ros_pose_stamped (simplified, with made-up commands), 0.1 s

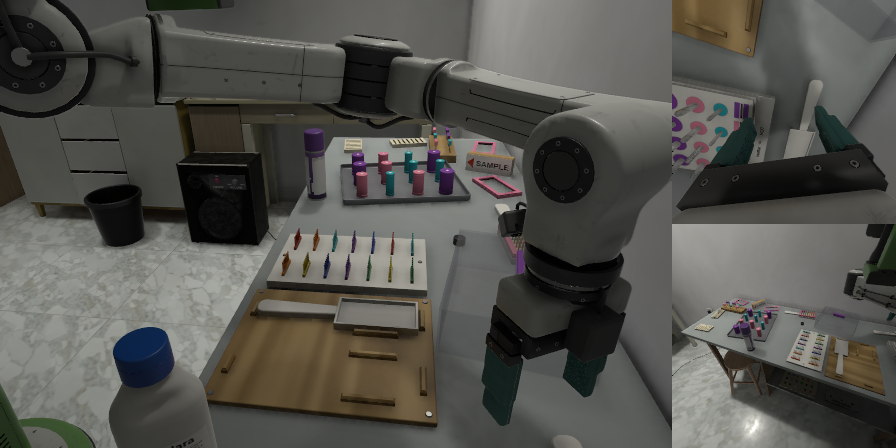R 828 -86 979, -1 0 -100, 88 47 0, 82. Base. Camera 699 -419 1314, -15 88 -45, 99 15 -3
pose: {position: {x: 0.8278, y: -0.0858, z: 0.9795}, orientation: {x: -0.517, y: -0.856, z: 0.001, w: 0.002}}
gripper: {position: 0.0824}
base: {forward: 0.0000, left: 0.0000, turn_left: 0.000}

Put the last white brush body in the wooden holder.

pose: {position: {x: 0.8596, y: -0.1208, z: 0.9710}, orientation: {x: -0.579, y: -0.816, z: 0.000, w: -0.002}}
base: {forward: 0.0000, left: -0.0001, turn_left: 0.000}
